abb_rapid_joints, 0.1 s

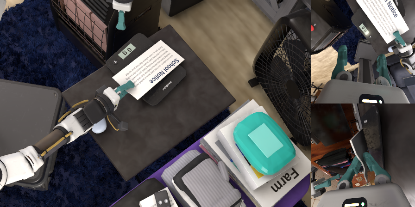R joints 45 123 60 86 81 15 -114, 514 56 721, 59 77 -23, -14 -18 -97, 2. L joints 3 34 0 105 0 41 -4, 473 205 887, 0 0 -100, 0 -100 0, 72. Torso joints 628. Camera 592 -464 1929, 1 37 -93, 99 15 7
T_ROB_R: MoveAbsJ [44.7,122.9,60.2,86.1,80.7,15.1,-113.5], vmax, fine, tool0;
T_ROB_R: g_MoveTo 1.9;
T_ROB_L: MoveAbsJ [3.4,33.7,-0.3,104.9,0.2,41.3,-3.8], vmax, fine, tool0;
T_ROB_L: g_MoveTo 72.0;
Set_torso [628.0];

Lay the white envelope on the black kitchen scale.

T_ROB_R: MoveAbsJ [43.5,123.5,60.5,85.1,82.0,14.9,-114.9], vmax, fine, tool0;
T_ROB_R: g_MoveTo 0.0;
